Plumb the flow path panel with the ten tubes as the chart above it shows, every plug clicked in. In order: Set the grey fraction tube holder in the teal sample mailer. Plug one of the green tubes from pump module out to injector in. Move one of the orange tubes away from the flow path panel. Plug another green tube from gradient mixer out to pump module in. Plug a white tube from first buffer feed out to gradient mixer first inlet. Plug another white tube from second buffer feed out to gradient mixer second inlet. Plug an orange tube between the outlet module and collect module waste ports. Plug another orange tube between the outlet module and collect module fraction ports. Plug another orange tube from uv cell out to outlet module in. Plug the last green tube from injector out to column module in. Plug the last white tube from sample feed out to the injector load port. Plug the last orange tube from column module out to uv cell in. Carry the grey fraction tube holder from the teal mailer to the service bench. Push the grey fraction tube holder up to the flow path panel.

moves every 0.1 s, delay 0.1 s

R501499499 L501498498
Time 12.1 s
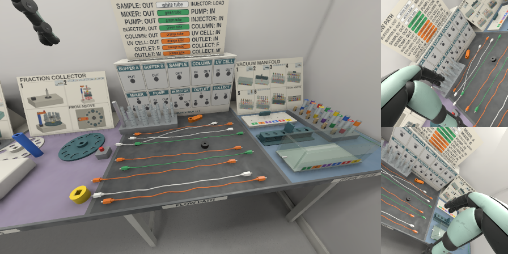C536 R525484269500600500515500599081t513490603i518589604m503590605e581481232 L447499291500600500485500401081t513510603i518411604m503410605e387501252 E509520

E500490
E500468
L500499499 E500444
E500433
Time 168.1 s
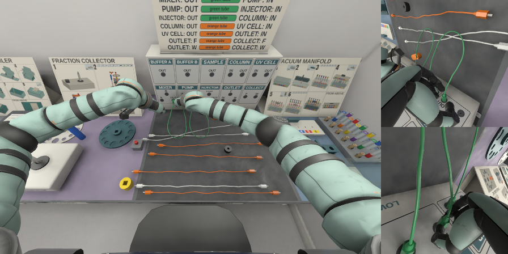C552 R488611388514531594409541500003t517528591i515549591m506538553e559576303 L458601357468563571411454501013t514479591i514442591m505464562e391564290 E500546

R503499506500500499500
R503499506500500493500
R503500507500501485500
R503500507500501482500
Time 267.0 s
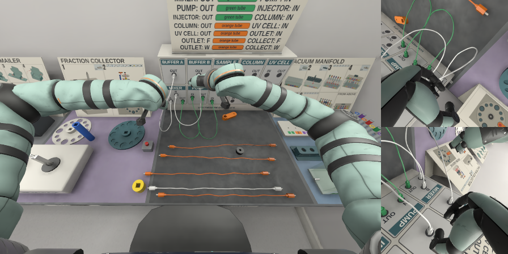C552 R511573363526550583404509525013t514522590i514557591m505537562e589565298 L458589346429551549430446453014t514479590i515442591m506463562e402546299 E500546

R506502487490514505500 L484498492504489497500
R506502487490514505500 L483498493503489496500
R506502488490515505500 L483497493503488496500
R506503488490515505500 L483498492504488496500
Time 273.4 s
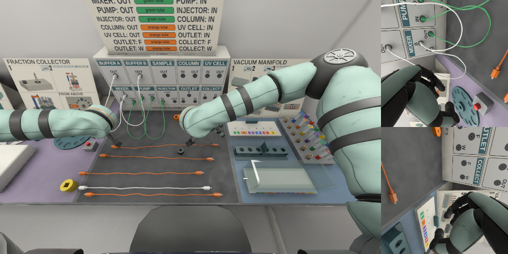C552 R531606323571570491499513599013t514522590i514558591m505537562e567538307 L408606322430570490501487401014t514479590i515442591m506463562e376544274 E500546

R501546501e498544502 L501545499
R501538509 L501537508
R502528509 L501527509
R502516507 L501515507501501500500
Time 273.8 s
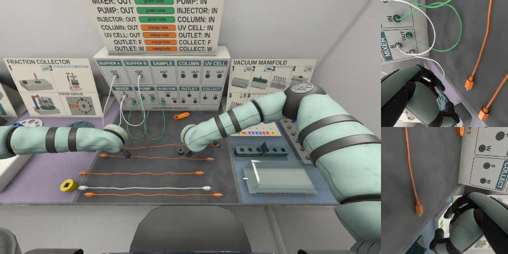C552 R531624325571570491500513599013t514522590i514558591m505537563e566554307 L408624324430570489502486401014t514479590i515442591m506463562e378555277 E500546

R501506503 L501505503
hold
L501498499500500500500
hold
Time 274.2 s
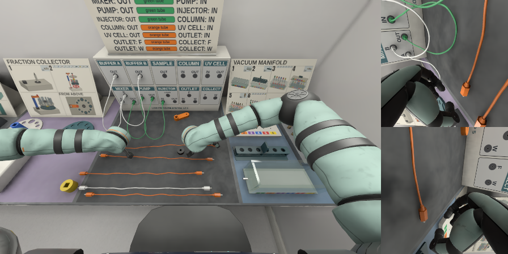C552 R531625327571570491499513599013t514522590i514558591m505537563e566556307 L408626325430570490501487401014t514479590i515442591m506463562e379557278 E500546

R501500499
R500503499 L501501499500502500500
R499507499500502500500 L501506499500503500500
R498512498501503500500 L501511498500505501500
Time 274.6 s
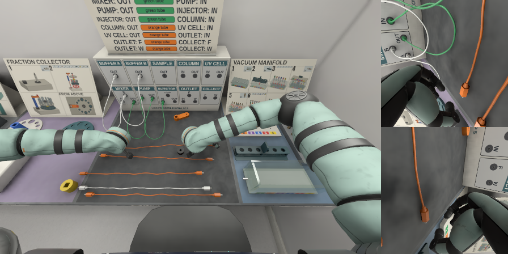C552 R530628327571570490501513599013t514522590i514558591m505537563e565557307 L408628326429570492498487401014t514479590i515442591m506463562e379557278 E500546

R498516498501503500500 L501515498500507501500
R499515499500502500500 L500515498500505500500
R500511499 L500511499
R501507499 L501507499
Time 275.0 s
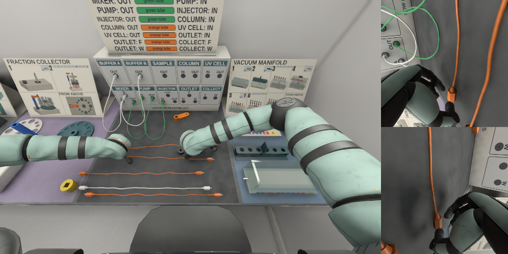C552 R530634326571570488504513599013t514522590i514558591m505537563e563562306 L408634325429570496492487401014t514479590i515442591m506463562e379561277 E500546

R502505499e502510498 L502505499
R501502499 L501502499
hold
Li500500501
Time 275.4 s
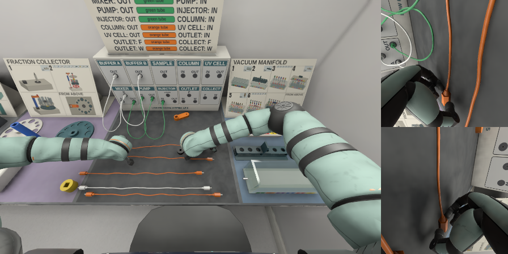C552 R530636327570570489504512599013t514522590i514557591m505537563e563564306 L408636326429570497492487401014t514479590i514442591m506463562e379562277 E500546

hold
Rt500503500i500498501 Lt500497500i500502501
Rt500505500i500496501 Lt500495500i500505500
hold
Ri500495500 Li500505500
Ri500495500 Li500504500
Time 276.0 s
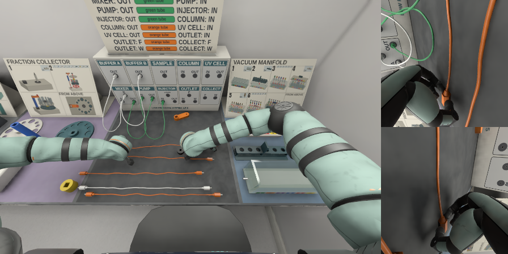C552 R530636327570570489503512599007t514526590i515554592m505537562e563564306 L408636326429570497492487401007t514474590i515447591m506463562e379562277 E500546

Rt500501500i500495500 Lt500499500i500504500
Rt500502500i500495500 Lt500498500i500505500
Rt500499500i500499500 Lt500502500i500500501
Rt500501499i500498499m500500499 Lt501499499i501502499m500500499
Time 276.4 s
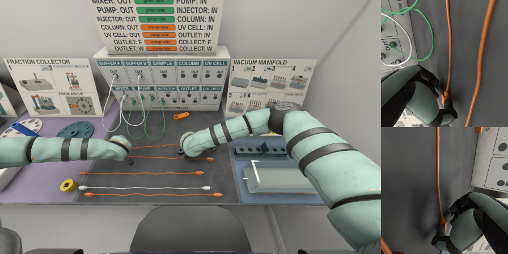C552 R530636327570570489503512599005t514527591i515551592m505537562e563564306 L408636326429570497492487401005t514474591i515450592m506463562e379562277 E500546

Rt501504497i501495497m500500497 Lt501495497i501504497m500500497
Rt501507496i501493496 Lt501493496i501506496
Rt501506497i501494497m500500497 Lt501494497m500500497
Rt501507497i501493497m500500497 Lt500496499i500504499m500500497
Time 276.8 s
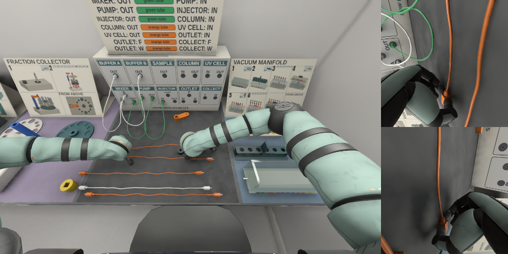C552 R530636327570570489503512599004t515527590i515550591m505537560e563564306 L408636325429570497492487401004t515473589i515451590m506463560e379562277 E500546

Lt500498500i500502500
Rm500500497 Lm500500497
hold
R501498499 L501497499t500497499i500503499m500500498
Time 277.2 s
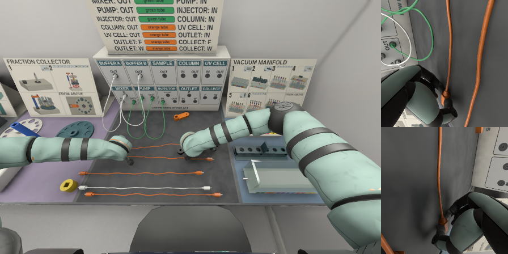C552 R530636327570570489503513599004t515527590i515549591m505537556e563564306 L408636325429570496492487401004t515473590i515451591m506463556e379562277 E500546

R501493499m500500498 L502492499
R500487499t500506497i501494498m500500498 L502486499
R499484499t500504498i501497499m500500498 L503484499
R499484498t500503499 L503485499
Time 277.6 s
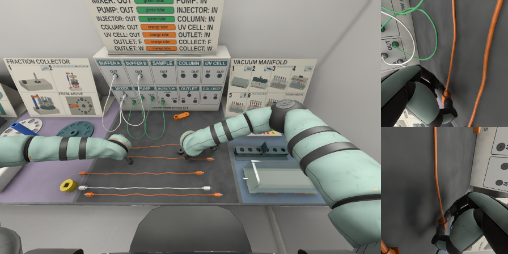C552 R529632326570570489503513599004t515527590i515549591m505537554e563561306 L408631325429570497492487401004t515473590i515451591m506463555e378560277 E500546

R500490499 L502490499
Ri500497499m500500501
hold
hold
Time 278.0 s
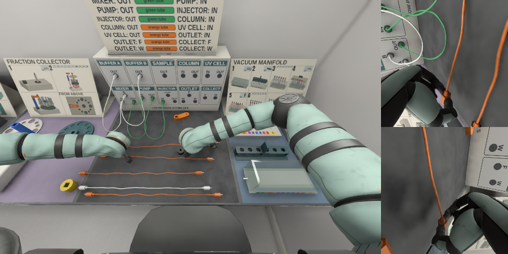C552 R529629327570570489504513599004t515527590i516549591m505537554e563559307 L409629325429570496492487401004t515473590i515451591m506463555e378559277 E500546

R501495499500499500500t500504498 L504494500500502501500t500495499i501504499
R501490499499497499500t500506497i501494497 L509488500500504501500t500493497i501506497e502493505
R501484501499494499500m500500499 L516479502499507501500m500499499
R502478502499491499500t500507497i501493497 L523471503498511502500i501507497m500499498
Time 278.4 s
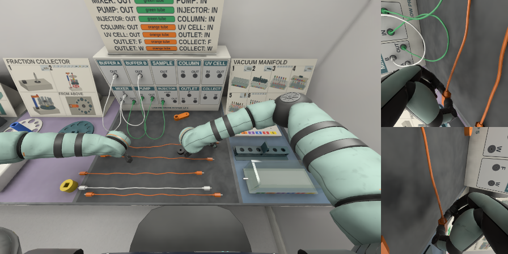C552 R529625327572569491499514599004t515527590i515549591m505537554e565556307 L412624326428569500486486402004t515473590i515451591m506463555e379555278 E500546

R502471503498488498500t501507497m500501499 L529464505497514502500
R503466504497486497500e516486498 L532461505496515502500t501492496i502508496
R503464504497486497500e518487497 L533459505496515502500
R503464503497486497500t501509496i502492496e518487497 L533459506495516503500t501493497i501507497
